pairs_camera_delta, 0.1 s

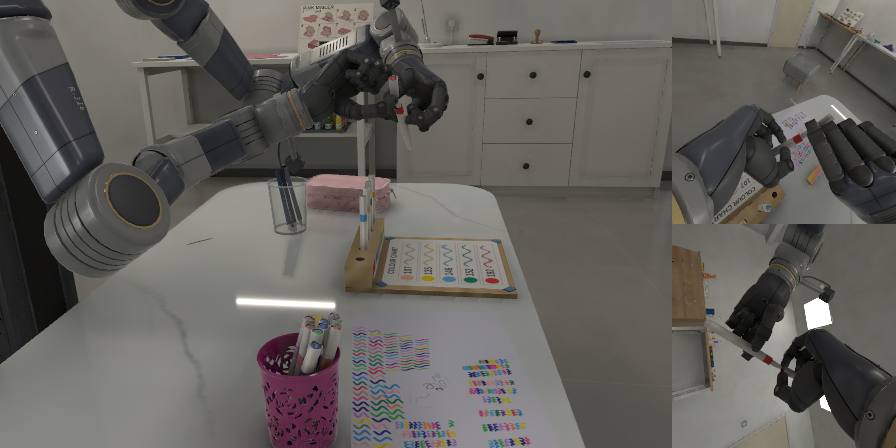R 92 -185 800, 91 16 -39, 33 -86 40, 1, tips 17 33 107, 20 54 108, 6 45 62, -10 43 56, -22 41 51. L 98 -147 849, -47 78 -41, -85 -27 46, 1, tips 17 -34 107, 19 -55 108, 7 -45 62, -10 -43 56, -22 -41 51. Base. Camera 404, -3 -94 -33

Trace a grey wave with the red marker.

R: position x=+0 y=+0 z=+0 grip=-1 thumb thumb_x=+1 thumb_y=+5 thumb_z=-2 index index_x=+0 index_y=-7 index_z=-4 middle middle_x=+0 middle_y=+0 middle_z=+0 ring ring_x=+0 ring_y=+0 ring_z=+0 little little_x=+1 little_y=+0 little_z=+1 | L: position x=+0 y=+0 z=+0 grip=-1 thumb thumb_x=+0 thumb_y=-6 thumb_z=-3 index index_x=+2 index_y=+7 index_z=-4 middle middle_x=+0 middle_y=+0 middle_z=+0 ring ring_x=+0 ring_y=+0 ring_z=+0 little little_x=+0 little_y=+0 little_z=+1
